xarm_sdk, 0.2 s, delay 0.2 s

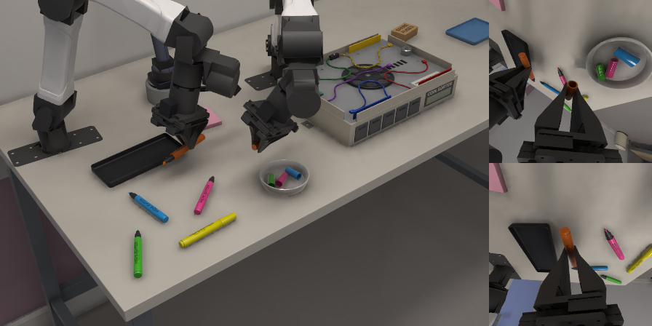R 286 -77 61, -1 -25 -97, 94 33 -10, 14. L 398 23 83, -22 -51 -83, 88 26 -40, 14. Camera 1299 -520 822, -70 39 -60, 50 86 -2
right.set_servo_cartesian([286.5, -77.0, 60.9, -174.4, 13.5, 110.8])
right.set_gripper_position(153)
left.set_servo_cartesian([397.8, 23.0, 83.3, -154.2, 23.1, 117.4])
left.set_gripper_position(156)

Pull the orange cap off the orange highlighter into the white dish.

right.set_servo_cartesian([287.7, -86.3, 51.8, -173.3, 14.5, 109.0])
right.set_gripper_position(40)
left.set_servo_cartesian([401.9, 60.1, 60.2, -161.7, 20.0, 111.9])
left.set_gripper_position(42)
